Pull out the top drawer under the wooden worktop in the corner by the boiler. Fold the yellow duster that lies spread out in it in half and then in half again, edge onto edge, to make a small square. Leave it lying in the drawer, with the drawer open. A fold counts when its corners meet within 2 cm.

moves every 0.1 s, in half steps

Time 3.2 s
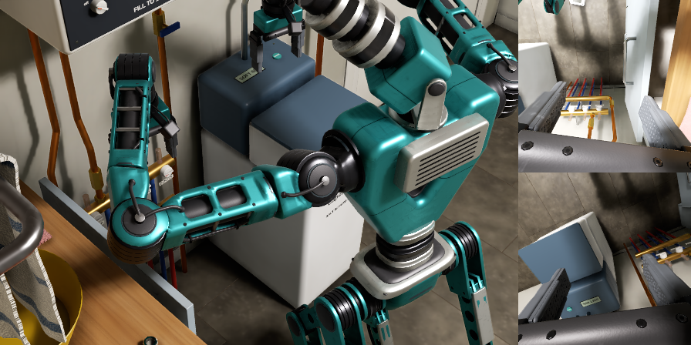C545 R513758594500600500417500445094e586713604 L452757510500600500416500445094e459724441

hold
L500502500
L496508500496496502500
L492518499490492505500
L486528501483488509500
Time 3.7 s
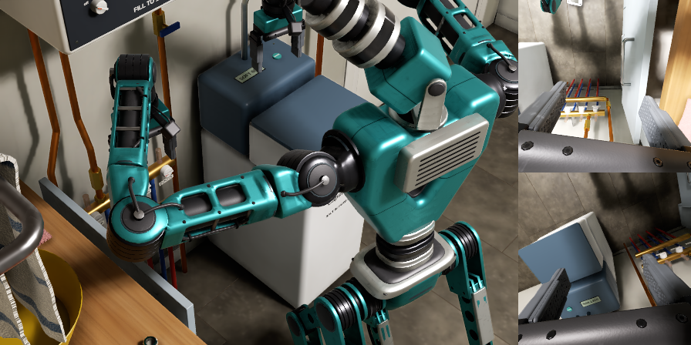C545 R513758594500600500417500445094e586713604 L451759510498600496418496443094e458723442

L482540501477484512500
L480548503473482516500
L480558503473482520500e483484549
L480566501470484524500e482490557
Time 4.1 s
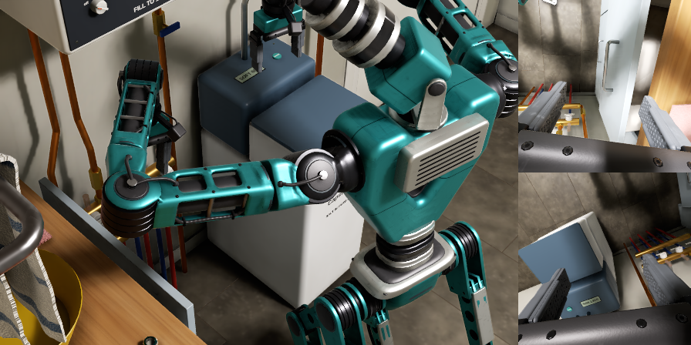C545 R514758594500600500417500445094e586713604 L446769511488596476428475435094e455718450

L482572501470486528500e481492567
L486576503474490530500e483500571
L494578504478496529500e485510571
L500578502480500527500e487522569
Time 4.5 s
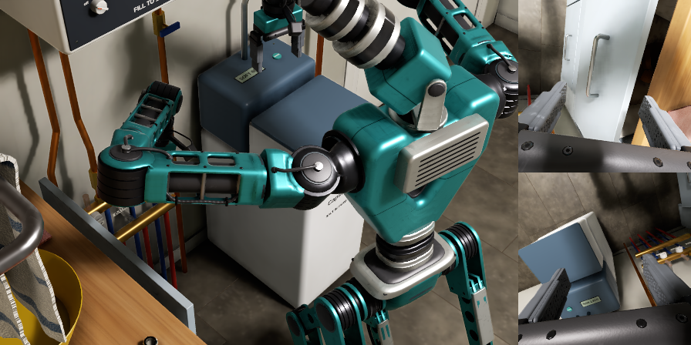C545 R513758594500600500417500445094e586713604 L443786511471584455442446439094e451718466

L506578504484502523500e490528563
L510572505491504519500
L512564503493506516500
L514552501495506514500
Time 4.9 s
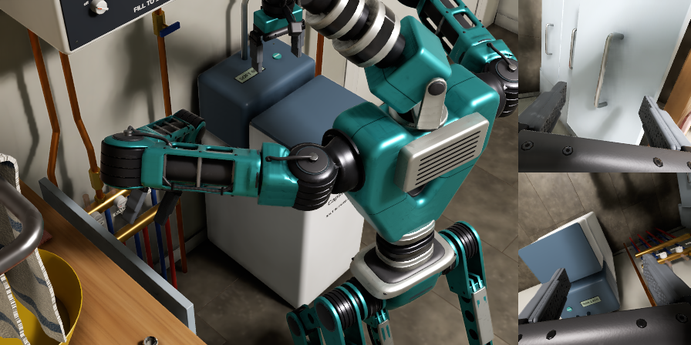C545 R513758594500600500417500445094e586713604 L445802511457573448450432446094e450725480

L512538501497506510500
L508524501
L504512500
L502502500
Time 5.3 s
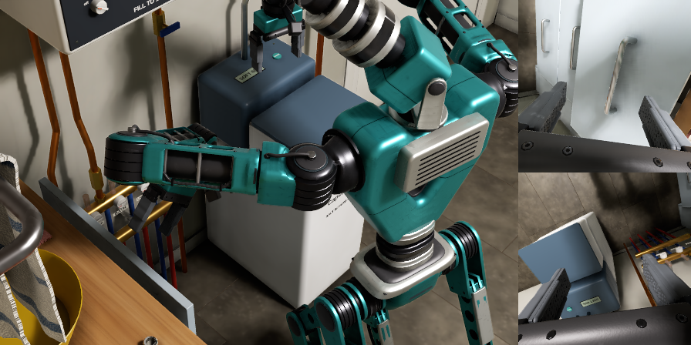C545 R513758594500600500417500445094e586713604 L447809512452571448452429448094e450728484

hold
hold
R510500501 L492504493500500500487
R526500504 L487510487500500500468
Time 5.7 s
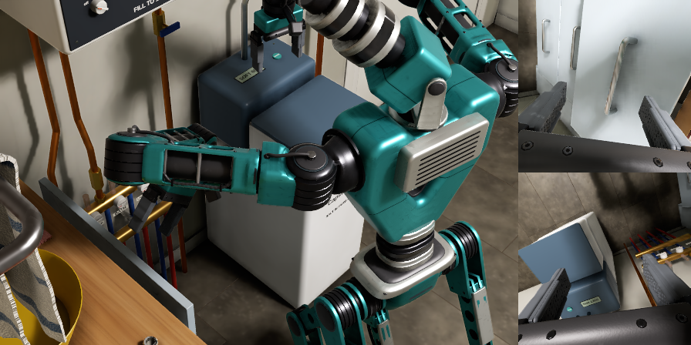C545 R514758594500600500417500445094e587713605 L447809511452571448452429448093e450728484

R548500507 L485512481
R567500511 L483514481500500500460
R583500514 L481514481
R593500516 L479514481500500502460e498514476
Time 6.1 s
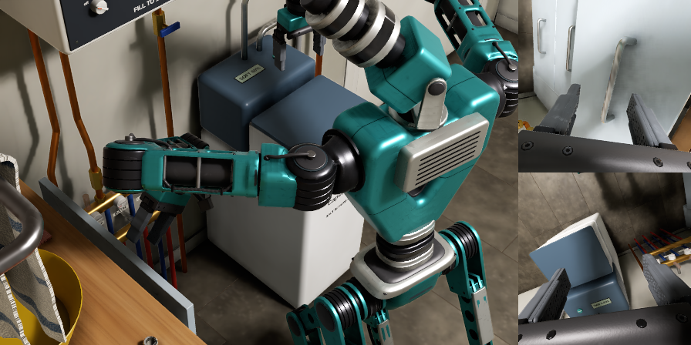C545 R528758597500600500417500445094e600714610 L443812507452571448452429448057e450729480

R595500517e549506511 L479516479500500502468e500522470
R595500515e593504512 L481516479500500500475e500522470
R597500515e600502505 L481518481e504514476
R595500517e596508499 L483520483
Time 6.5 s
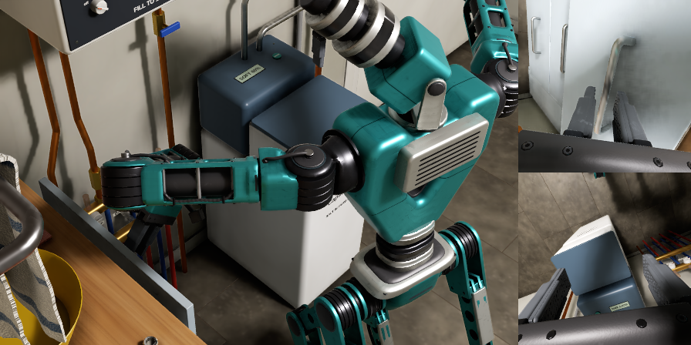C545 R547758600500600500417500445094e622715613 L439815503452571448452429448026e450733474

R585500516e585510494 L485520485
R573500511 L489516487500500500477e501508486
R554500508 L495508492
R532500506
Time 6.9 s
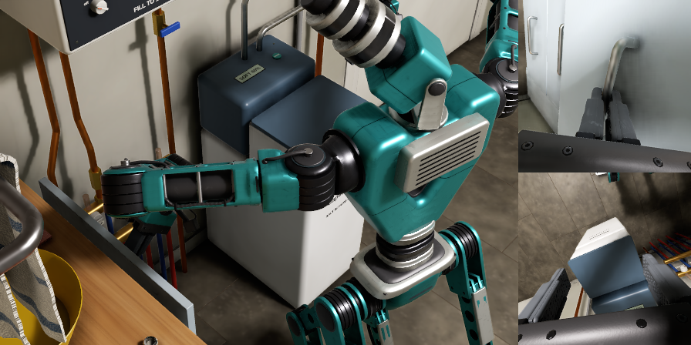C545 R566758603499600500417500445094e638717611 L436819500452570448452429448010e450735471

R514500503
hold
hold
hold
L504502506
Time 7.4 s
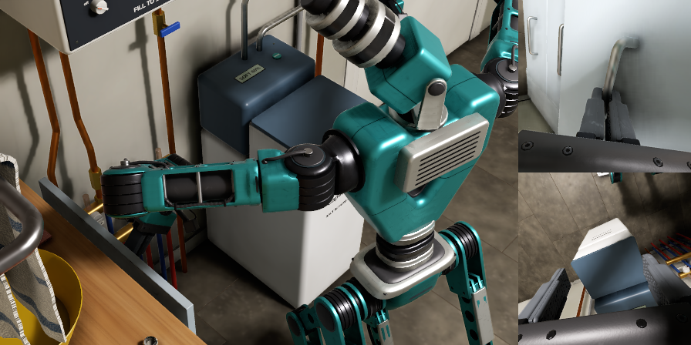C545 R568758603500600500417500445094e640718611 L436819500452570448452429448010e450735471

L511502513
L520502523
L528502532
L541502545
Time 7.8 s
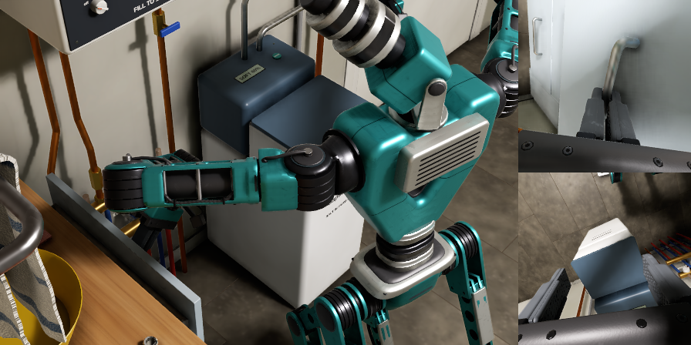C545 R568758603500600500417500445094e640718611 L440819504452570448452429448010e450736476

L550502558
L559502568
L563502572e514512583
L565502577
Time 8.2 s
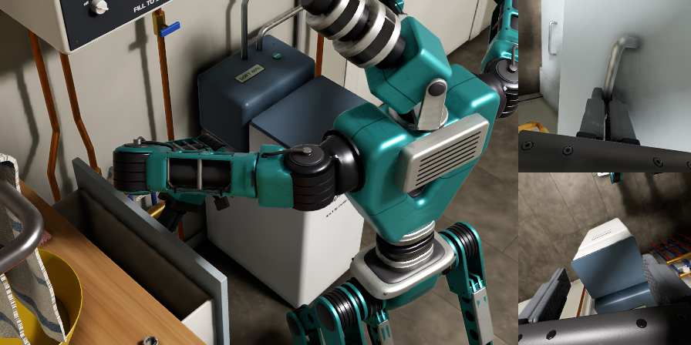C545 R568758603500600500417500445094e640718611 L453819517452570447452428449010e452739492

L567502577
L567502579
L565502579e537514579
L565504579e544498585
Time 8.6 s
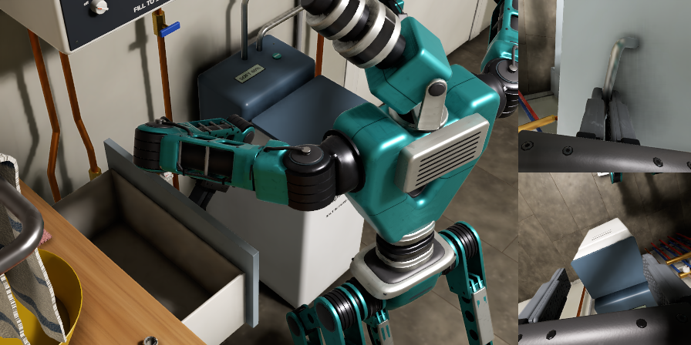C545 R568758603500600500417500445094e640718611 L468819533451569446453428449010e459743510

L565504581e549494582
L565504581e557488582
L563504578e559494572
L557504574
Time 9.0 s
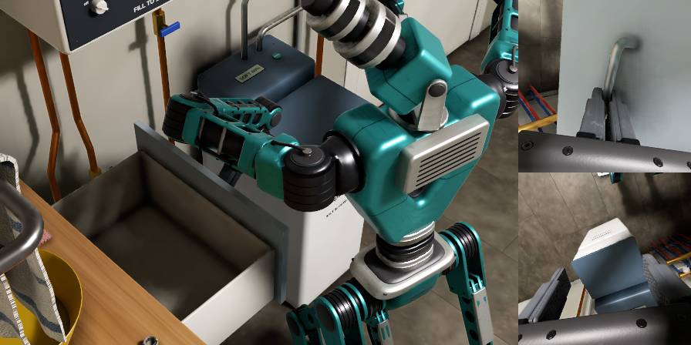C545 R568758603500600500417500445094e640718611 L483819549452569446453427450010e472742528

L550504566
L538504555
L529504546
L516504533e523496518
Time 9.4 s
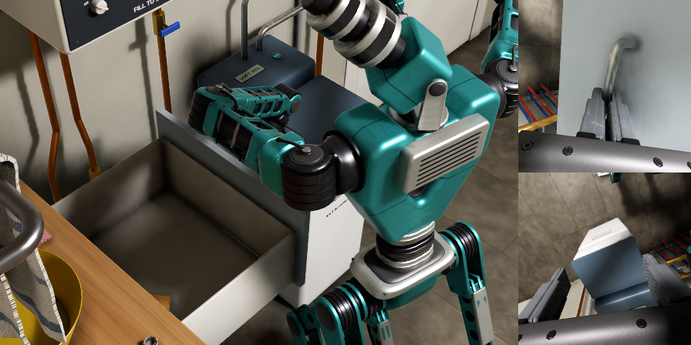C545 R568758603500600500417500445094e640718611 L493819560452569446453427450010e482745537

L506504522506502498514e513488513
L499504514
hold
hold
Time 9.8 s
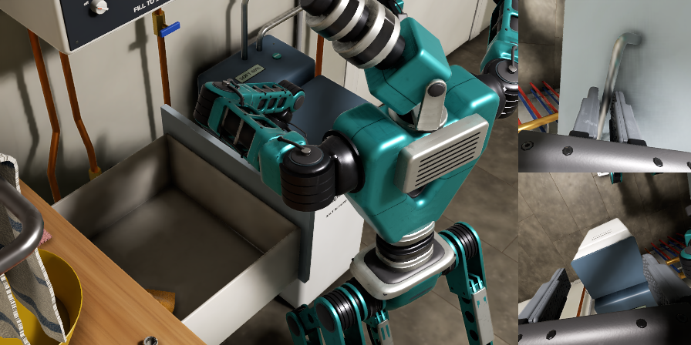C545 R568758603500600500417500445094e640718611 L494819563452570447453428449023e484744539

hold
hold
hold
hold
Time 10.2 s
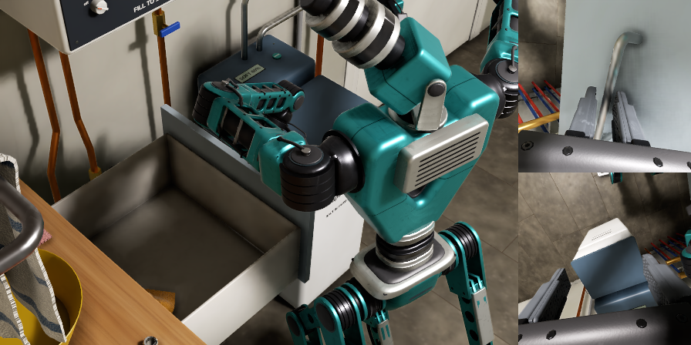C545 R568758603500600500417500445094e640718611 L494819563452571448452429448024e484744538

L508490507500500500503
L513478515500500500504
L517460519504500496500e509460513
L517442519507500492500e499442508
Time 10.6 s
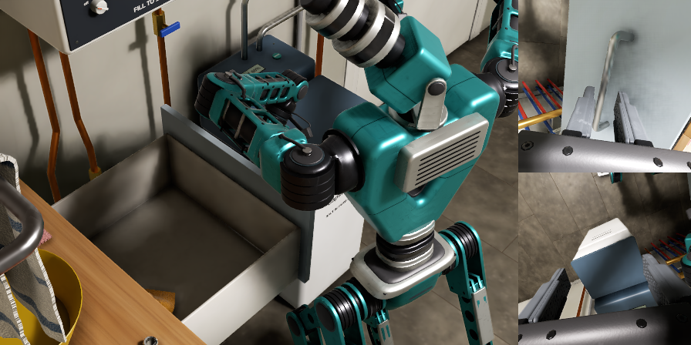C545 R568758603500600500417500445094e640718611 L496814565453572449451430447028e485740540

L511422513513500489500e478422493
L504408504519500483500e458412473
L495404492521498479500e441416450
L483412481522498477505e433430431
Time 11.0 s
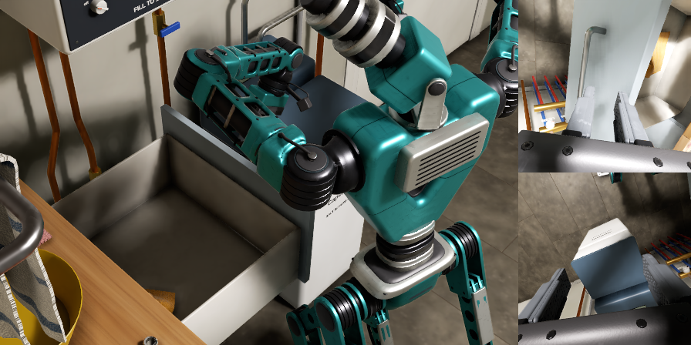C545 R568758603500600500417500445094e640718611 L497792566464585461443447438028e477722534

L463438459521500479500
L444468440519500481509
L435488429517500483500
L435496427517500485506
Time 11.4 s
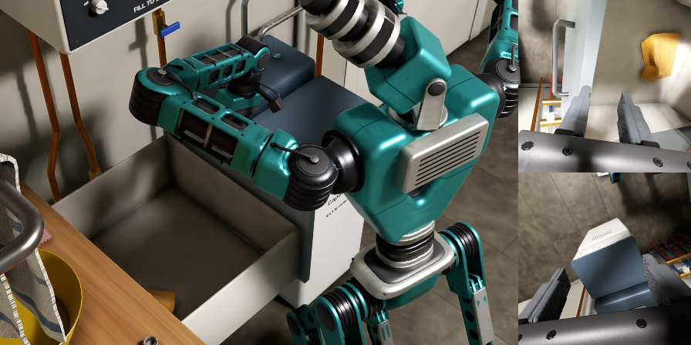C545 R568758603500600500417500445094e640718611 L484786552476594475436466431041e459715511

L437502424515500485500
L439506420513500485511e463510361
L446510416513498489500
L454512411511498491514
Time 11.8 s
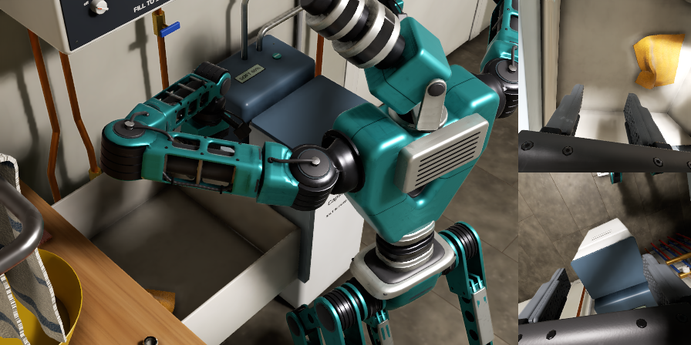C545 R568758603500600500417500445094e640718611 L472787534486598486434481428058e451718479

L458516409509500491500
L460518407509500491515
L462518405509500491500
L462516407509500491512
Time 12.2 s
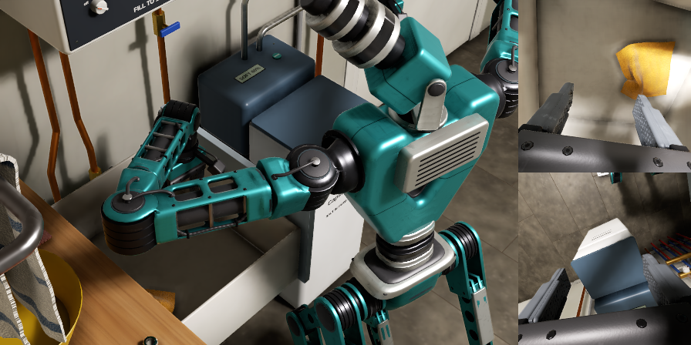C545 R568758603500600500417500445094e640718611 L463791513494600494432492427082e455727448

L464516413509498491500
L469514422509498493504
L478510442504500496500
L486506465502500498500
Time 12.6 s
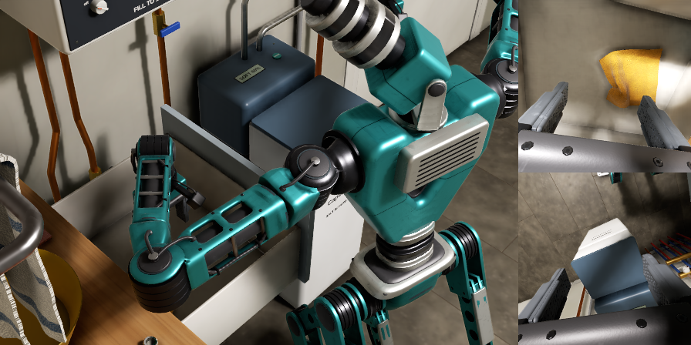C545 R568758603500600500417500445094e640718611 L457793498499600500432499427090e468735427

L493504485
hold
hold
hold
